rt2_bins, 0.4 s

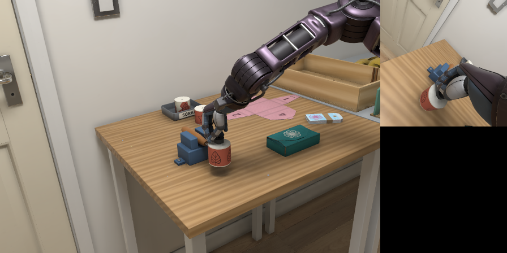R 542 79 99, 2 1 -100, 100 -9 2, 0, tips 22 43 99, 25 47 105, 4 50 106, -10 42 100, -23 43 92. Base. Camera 8 613 476, 69 -59 -41, -67 -74 -7

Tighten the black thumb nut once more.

0 125 127 127 128 132 128 148 124 89 139 130 159 136 127 154 133 127 150 130 126 149 129 128 128 128
